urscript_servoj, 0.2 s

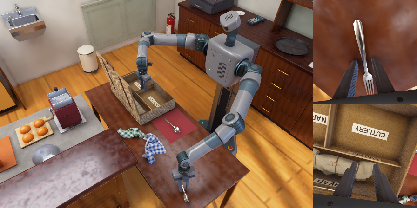R joints 86 52 -85 108 88 -92 50, 580 -302 200, -1 0 -100, -10 100 0, 36. L joints 86 31 -122 50 -83 61 -93, 777 440 18, 8 19 -98, -92 40 0, 32. Torso joints 790. Base. Camera 1254 864 1403, -39 -58 -71, -82 57 -1
servoj([1.5066, 0.9131, -1.4904, 1.8781, 1.5444, -1.6133, 0.8655]) # right
rq_move(183) # right
servoj([1.5022, 0.5391, -2.1377, 0.8666, -1.4408, 1.0584, -1.6159]) # left
rq_move(191) # left
set_torso([0.790])
set_base([0.000, 0.000, 0.0000])

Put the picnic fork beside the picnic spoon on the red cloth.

servoj([1.5012, 0.5378, -2.1370, 0.8631, -1.4396, 1.0593, -1.6183]) # left
set_base([0.000, 0.000, 0.0005])
